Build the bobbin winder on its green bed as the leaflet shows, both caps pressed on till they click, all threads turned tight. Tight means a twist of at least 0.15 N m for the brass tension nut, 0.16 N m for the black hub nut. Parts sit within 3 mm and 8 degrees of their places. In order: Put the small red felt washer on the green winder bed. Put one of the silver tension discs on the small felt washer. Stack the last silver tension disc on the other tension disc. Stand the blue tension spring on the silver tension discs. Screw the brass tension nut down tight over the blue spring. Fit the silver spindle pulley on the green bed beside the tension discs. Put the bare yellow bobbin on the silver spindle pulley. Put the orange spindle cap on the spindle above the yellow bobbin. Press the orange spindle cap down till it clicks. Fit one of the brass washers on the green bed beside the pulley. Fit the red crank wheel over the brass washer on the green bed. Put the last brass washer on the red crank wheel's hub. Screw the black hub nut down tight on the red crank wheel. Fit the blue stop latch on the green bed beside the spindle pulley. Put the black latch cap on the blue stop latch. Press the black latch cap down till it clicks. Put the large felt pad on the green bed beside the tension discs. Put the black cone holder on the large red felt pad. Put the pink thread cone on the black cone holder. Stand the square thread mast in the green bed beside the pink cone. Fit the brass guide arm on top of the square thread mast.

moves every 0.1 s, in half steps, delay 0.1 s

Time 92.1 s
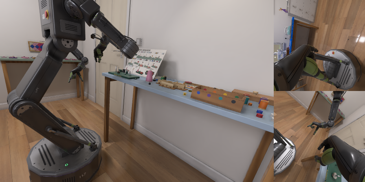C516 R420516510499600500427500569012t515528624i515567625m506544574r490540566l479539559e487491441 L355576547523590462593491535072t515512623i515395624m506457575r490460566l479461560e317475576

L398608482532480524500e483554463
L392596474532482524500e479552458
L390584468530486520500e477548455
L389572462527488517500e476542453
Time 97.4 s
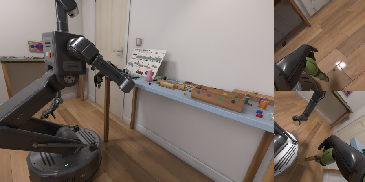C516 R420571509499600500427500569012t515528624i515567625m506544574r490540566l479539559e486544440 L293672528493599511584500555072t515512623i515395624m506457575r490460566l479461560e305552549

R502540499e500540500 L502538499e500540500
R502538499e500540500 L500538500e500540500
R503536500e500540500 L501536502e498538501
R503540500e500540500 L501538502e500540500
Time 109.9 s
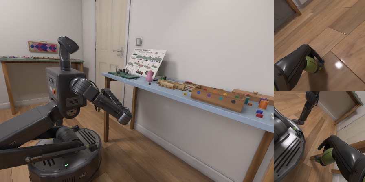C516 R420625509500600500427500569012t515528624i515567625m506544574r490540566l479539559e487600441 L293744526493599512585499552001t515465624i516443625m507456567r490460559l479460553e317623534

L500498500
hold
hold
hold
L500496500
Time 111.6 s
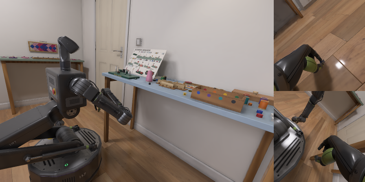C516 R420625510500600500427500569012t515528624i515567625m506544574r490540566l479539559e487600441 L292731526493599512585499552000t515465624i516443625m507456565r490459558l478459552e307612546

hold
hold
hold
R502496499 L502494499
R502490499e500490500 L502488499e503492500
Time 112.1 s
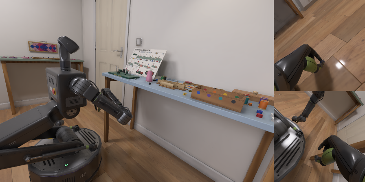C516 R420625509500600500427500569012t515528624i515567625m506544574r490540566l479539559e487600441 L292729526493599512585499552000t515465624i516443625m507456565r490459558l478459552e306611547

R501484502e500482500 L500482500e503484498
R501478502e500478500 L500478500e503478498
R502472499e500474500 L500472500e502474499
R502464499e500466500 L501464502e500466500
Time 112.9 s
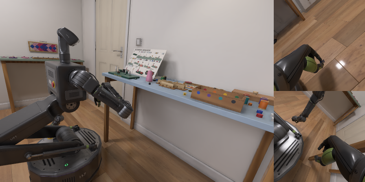C516 R420612509500600500427500569012t515528624i515567625m506544574r490540566l479539559e487588441 L293716526493599512585499552000t515465624i516443625m507456565r490459558l478459552e306599547

R503454500e501456502 L500452500e498456501
R503458500e500458500 L500456500e500460500
R503460500e499460498 L500458500e502460499
R502456499e500458500 L500454500e500458500
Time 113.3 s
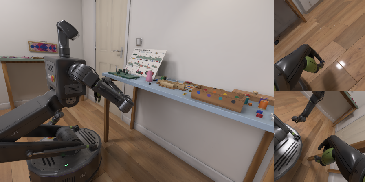C516 R420602510500600500427500569012t515528624i515567625m506544574r490540566l479539559e487578442 L292707526493599512585499552000t515465624i516443625m507456565r490459558l478459552e305589548

R503456500e501456502 L501454502e498456501
R503460500e500458500 L501458502e500460500
R500460500e500460500 L500458500e500460500
R500460500e500460500 L500458500e502460499
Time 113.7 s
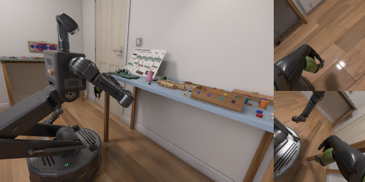C516 R420592509500600500427500569012t515528624i515567625m506544574r490540566l479539559e487569442 L292696526493599512585500552000t515465624i516443625m507456565r490459558l478459552e305580548

R503456500e500458500 L500456500e500458500
R503458500e500460500 L502458499e502460499
R502460499e500460500 L500458500e502460499
R502462499e499460498 L500460500e502462499
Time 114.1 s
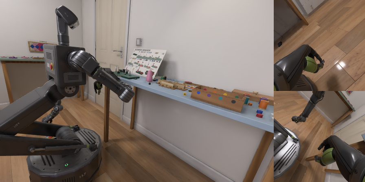C516 R420583510500600500427500569012t515528624i515567625m506544574r490540566l479539559e487560442 L292687526493599512585500552000t515465624i516443625m507456565r490459558l478459552e305571548

R503458500e500458500 L500456500e500458500
R503458500e500458500 L502456499e500458500
R501458502e500460500 L501458502e502460499
R500456500e500458500 L501456502e500458500
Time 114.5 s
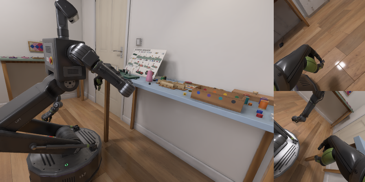C516 R420575510500600500427500569012t515528624i515567625m506544574r490540566l479539559e487551441 L292679526493599512585500552000t515465624i516443625m507456565r490459558l478459552e305561548

R502458499e500458500 L502456499e500458500
R502460499e500460500 L502458499e502460499
R503458500e500460500 L500456500e500460500
R503458500e500458500 L500456500e500460500
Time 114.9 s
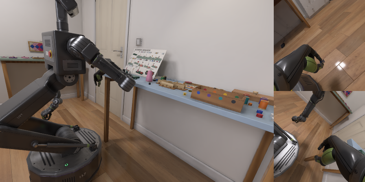C516 R420566509500600500427500569012t515528624i515567625m506544574r490540566l479539559e487542441 L293670526493599512585500552000t515465624i516443625m507456565r490459558l478459552e306552548

R502458499e500458500 L500456500e500460500
R502456499e500458500 L502456499e500458500
R502456499e501458502 L500456500e500458500
R501460502e500460500 L500460500e502462499
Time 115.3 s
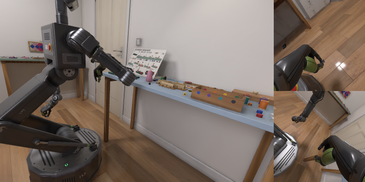C516 R420555509500600500427500569012t515528624i515567625m506544574r490540566l479539559e487533441 L292660526493599512585500552000t515465624i516443625m507456565r490459558l478459552e305543548

R503460500e500460500 L501460502e502462499
R502460499e500460500 L503458500e500460500
R502460499e500460500 L502458499e500460500
R502458499e500460500 L500456500e500460500
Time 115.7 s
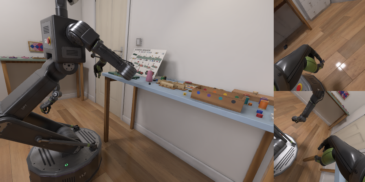C516 R420547510500600500427500569012t515528624i515567625m506544574r490540566l479539559e487524441 L293651526493599512585500552000t515465624i516443625m507456565r490459558l478459552e305534548

R502458499e500460500 L500456500e500460500
R502460499e500460500 L500458500e502460499
R502460499e500460500 L502460499e502462499
R502460499e500460500 L502460499e502462499
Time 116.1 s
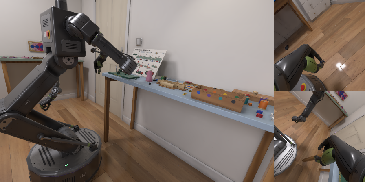C516 R420538510500600500427500569012t515528624i515567625m506544574r490540566l479539559e487515441 L292642526493599512585500552000t515465624i516443625m507456565r490459558l478459552e305525548

R502458499e500460500 L500458500e500460500
R502460499e500460500 L500458500e500460497
R500466500e498462497 L500464500e504464495
R502472499e496466495 L502470499e507470493
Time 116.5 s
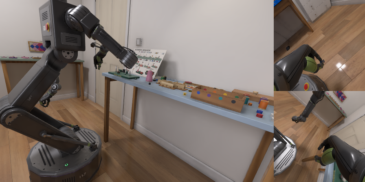C516 R420529510500600500427500569012t515528624i515567625m506544574r490540566l479539559e487506441 L292634526493599512585500552000t515465624i516443625m507456565r490459558l478459552e305517548

R502478499e498474497 L502476499e505478496
R502484499e500484500 L502484499e502486499
L502490499
hold
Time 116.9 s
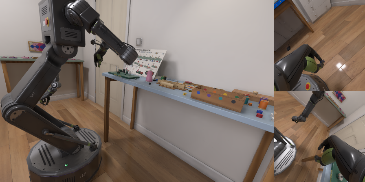C516 R420525510500600500427500569012t515528624i515567625m506544574r490540566l479539559e486500441 L293630526493599512585500552000t515465624i516443625m507456565r490459558l478459552e307512547

hold
hold
R503484500500502500500 L500498500
R509470506500506500500
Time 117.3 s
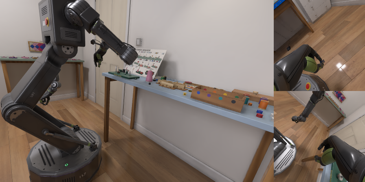C516 R420525510500600499428500569012t515528624i515567625m506544574r490540566l479539559e487500441 L292629526493599512585500552000t515465624i516443625m507456565r490459558l478459552e306511547

R532470521500514500500
R559478537500524500500
R580486548501536502500
R591488557501542502500
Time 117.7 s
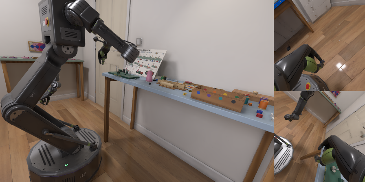C516 R429520516499600499438500578012t515528624i515567625m506544574r490540566l479539559e488497442 L292630526493599512585500552000t515465624i516443625m507456565r490459558l478459552e306511547

R592492559500546500500 Lt500493498i501505499m500499500r500499499
R591494557502548499500
R588494557502550499500
R588492557502550499500
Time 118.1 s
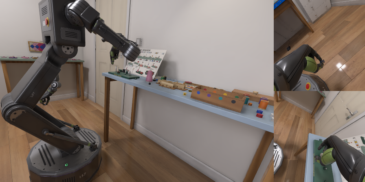C516 R449519529498600500469500595012t515528624i515567625m506544574r490540566l479539559e490495442 L292629526493599512585500552000t515464624i516443625m507455565r490458557l478459552e306511547

R588492557500548497500
R590494556500548497500
R588496557502546499500
R586498554502542499500
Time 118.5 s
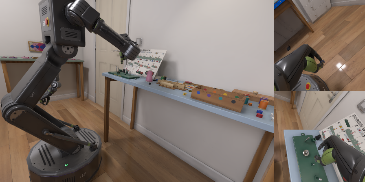C516 R468518542499600500505500600012t515528624i515567625m506544574r490540566l479539559e490493448 L292629526493599512585500552000t515464624i516443625m507455565r490458557l478459552e306511547

R574500548502536499500
R560504538502528499500
R542510527502518499500
R523514515500512497500
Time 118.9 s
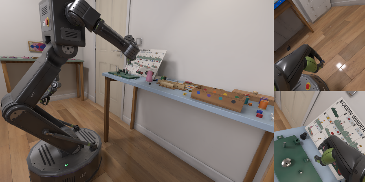C516 R483519553498600500530500595012t515528624i515567625m506544574r490540566l479539559e488492456 L293629526493599512585500552000t515464624i516443625m507455565r490458557l478459552e306511547

R509512506
R502506499
R500502497500500500500
hold
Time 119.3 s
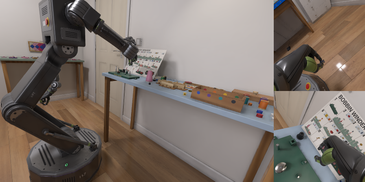C516 R485521554499600500533500594012t515528624i515567625m506544574r490540566l479539559e487492458 L292629526493599512585500552000t515464624i516443625m507455565r490458557l478459552e306511547

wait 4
R502496496
Lt502494498
R502498496
hold
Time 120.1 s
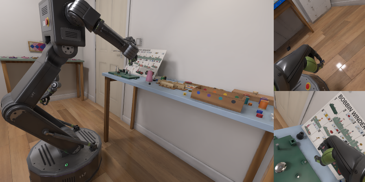C516 R485521554499600500533500594012t515528624i515567625m506544574r490540566l479539559e487492458 L292629526493599512585500552000t515463624i516443625m507455565r490458557l478459552e306511547

hold
L508496514502496496500
L518492531506492491500
L531490549507488485500
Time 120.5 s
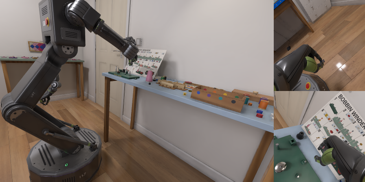C516 R485521554499600500533500594012t515528624i515567625m506544574r490540566l479539559e487492457 L293629527494599512585498553000t516463623i516442626m507455565r490458557l478459552e306511548

L539486561509484481500
L551480577512480476500
L559472588514476472500
L564466592516478471500
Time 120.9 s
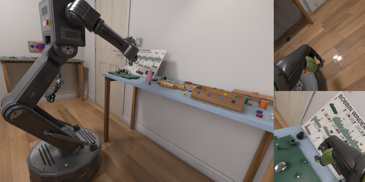C516 R485521554499600500533500594012t515528624i515567625m506544574r490540566l479539559e487492457 L302627541506598519577483562000t516463623i516442626m507455565r490458557l478459552e303504553

L565462589518482470500
L566456588517484468500t500495499i501507498
L565452586515484469500
L566448581515486469500
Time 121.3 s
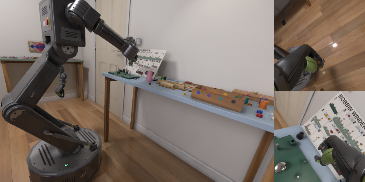C516 R485521554499600500533501594012t515528624i515567625m506544574r490540566l479539559e487492457 L315620560521593532562463569000t516463623i516442626m507455565r490458557l478459552e299494559

L568444577515488469500
L568440574515490469500
L570436570515490469500
L570432563514492468500e495460516
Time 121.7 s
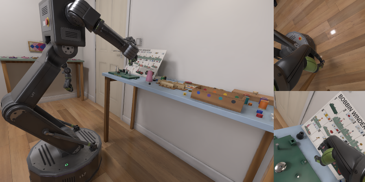C516 R485521554499600500533500594012t515528624i515567625m506544574r490540566l479539559e487492457 L332606580539580546542441569000t516464624i516443625m507455565r490458557l478459552e297485563

L572428559514494468500
L573426553513494466500
L574424548513494466500
L577420541513496466500
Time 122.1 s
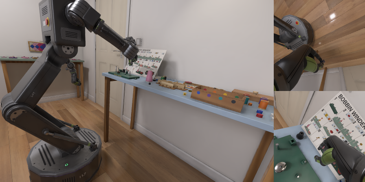C516 R485521554499600500533501594012t515528624i515567625m506544574r490540566l479539559e487492457 L349591595553564556521426564000t516464624i516443625m507455565r490458557l478459552e295477566

L578418532510496466500
L578416525509498464500
L580414518510498463500
L581412510510498463500
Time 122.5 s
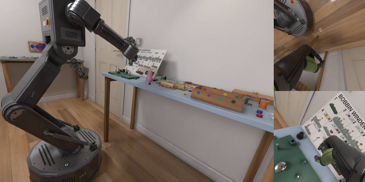C516 R485521554499600500533501594012t515528624i515567625m506544574r490540566l479539559e487492457 L366573603565544562499419559000t516464624i516443625m507455565r490458557l478459552e294472567

L582412500506498461500e507482510
L583412492505498459500e509482513
L583412485502498459500
L582416473501498460500
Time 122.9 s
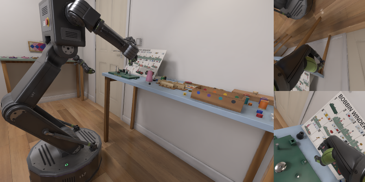C516 R485521554499600500533500594012t515528624i515567625m506544574r490540566l479539559e487492457 L384553605573520565474420554000t516464624i516443625m507455565r490458557l478459552e295468568

L581416466499498458500
L580418457496498456500
L578420448493496456500
L577426439488494457500
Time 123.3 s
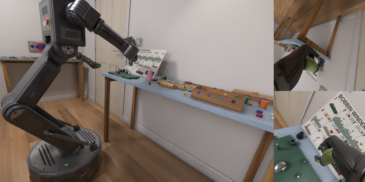C516 R485521554499600500533501594012t515528624i515567625m506544574r490540566l479539559e487492457 L402534599574498567449433554000t516464624i516443625m507455565r490458557l478459552e296470569

L574432432484492457500
L570440422479492461500
L567448415474492464500
L567458405470492470500e557568501
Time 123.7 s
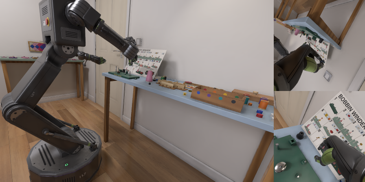C516 R485521554499600500533501594012t515528624i515567625m506544574r490540566l479539559e487492457 L418519585567484572429459557000t516464624i516443625m507455565r490458557l478459552e302479570

L566468397465492476500e567578493
L563480393465494486500e570582484
L558492389465500493500e575578478
L556502390470504500500
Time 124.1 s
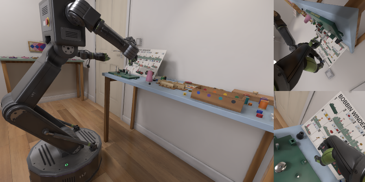C516 R485521554499600500533501594012t515528624i515567625m506544574r490540566l479539559e487492457 L432512564560492580420488559000t516464624i516443625m507455565r490458557l478459552e316496568

L558508396474508504500t501493498
L561514414480508507500
L562518435487508507500
L559520465e564518486
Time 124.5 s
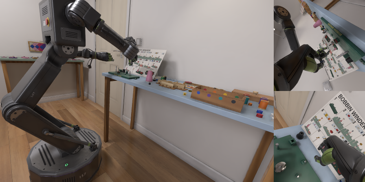C516 R485521554499600500533500594012t515528624i515567625m506544574r490540566l479539559e487492457 L444514545563507578422499563000t516464624i516443625m507455565r490458557l478459552e334510562

L553522491497504500500
L541518505
L526512508500500500500
L512504506
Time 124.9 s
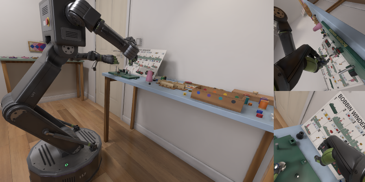C516 R485521554499600500533500594012t515528624i515567625m506544574r490540566l479539559e487492457 L457520539565511575424500565000t516464624i516443625m507455565r490458557l478459552e345513559

hold
L499498498
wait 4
L496498498
hold
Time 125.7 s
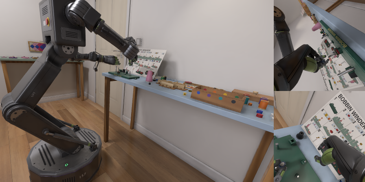C516 R485521554499600500533500594012t515528624i515567625m506544574r490540566l479539559e487492457 L459520540565511575424499565000t516464624i516443625m507455565r490458557l478459552e346513559

hold
L499498498
hold
L498500497499500498500
L495506494498500497500
L494512492498500497500
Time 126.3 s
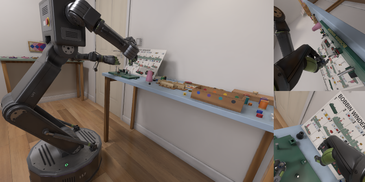C516 R485521554499600500533500594012t515528624i515567625m506544574r490540566l479539559e487492457 L459521539565511575424500565000t516464624i516443625m507455565r490458557l478459552e346514559

L495514494496500495500
L496514495
L498512497499500498500
L499508498
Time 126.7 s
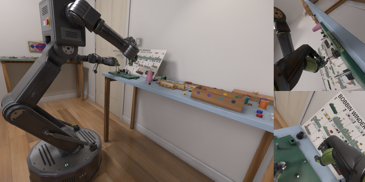C516 R485521554499600500533500594012t515528624i515567625m506544574r490540566l479539559e487492457 L458524538565511575424503565000t516464624i516443625m507455565r490458557l478459552e344516556

hold
hold
L497500500
hold
